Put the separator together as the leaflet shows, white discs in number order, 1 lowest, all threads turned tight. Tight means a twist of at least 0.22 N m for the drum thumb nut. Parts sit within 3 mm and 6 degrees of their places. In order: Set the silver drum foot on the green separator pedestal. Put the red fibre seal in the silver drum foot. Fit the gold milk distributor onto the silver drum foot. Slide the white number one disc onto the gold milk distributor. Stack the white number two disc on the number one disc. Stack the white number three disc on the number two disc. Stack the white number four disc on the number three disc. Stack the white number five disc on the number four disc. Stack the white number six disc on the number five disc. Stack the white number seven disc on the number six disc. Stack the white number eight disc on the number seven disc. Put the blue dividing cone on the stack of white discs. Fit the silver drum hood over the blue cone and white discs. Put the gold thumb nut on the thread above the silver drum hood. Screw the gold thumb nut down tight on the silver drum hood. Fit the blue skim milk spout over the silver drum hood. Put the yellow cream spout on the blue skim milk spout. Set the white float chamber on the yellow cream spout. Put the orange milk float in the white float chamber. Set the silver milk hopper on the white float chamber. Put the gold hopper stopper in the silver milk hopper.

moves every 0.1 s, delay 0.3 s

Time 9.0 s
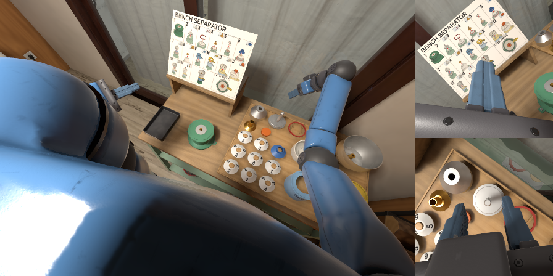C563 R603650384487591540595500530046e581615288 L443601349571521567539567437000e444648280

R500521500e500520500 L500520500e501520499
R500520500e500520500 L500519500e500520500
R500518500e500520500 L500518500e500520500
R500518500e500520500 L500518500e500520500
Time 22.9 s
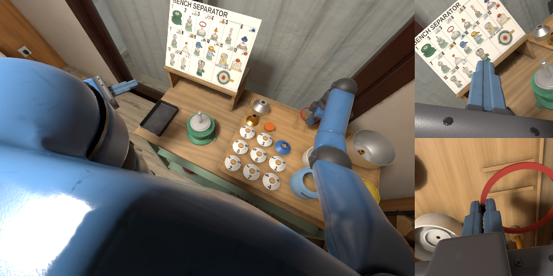C563 R624673359501600500546500589007e587614288 L443597349571521567539567437000e441649282

R500483500e500477501 L500483499e505480496
R500489500e500484501 L500489499e505486496
hold
hold
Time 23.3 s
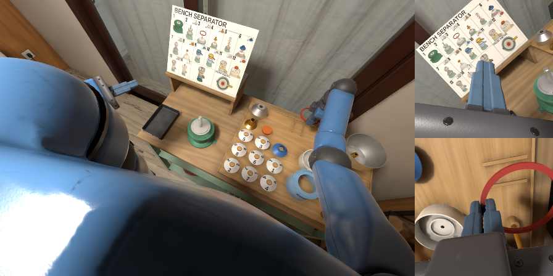C563 R625673358501600500546500589007e587613288 L443598349571521567539567437000e442648282

hold
hold
hold
R492497499
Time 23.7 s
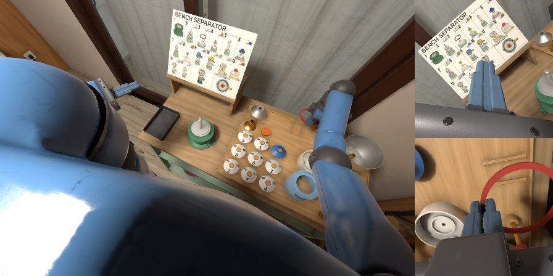C563 R624675358501600500546500589007e587613288 L443599349571521567539567437000e443648281

R482495499
R468494499500499500500
R456491500499498500500
R449491500499497500500
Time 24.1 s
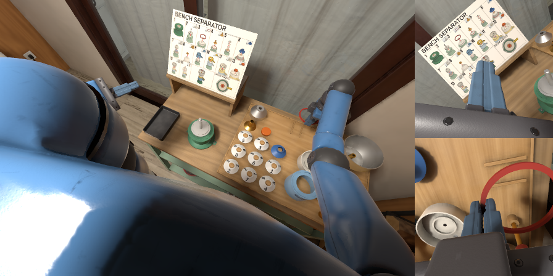C563 R622674358501600500546499589007e586614287 L443599349571521567539567437000e443648281

R447491501500497501500
R447493502500497501500
R448493503500497500500
R448493503500497500500
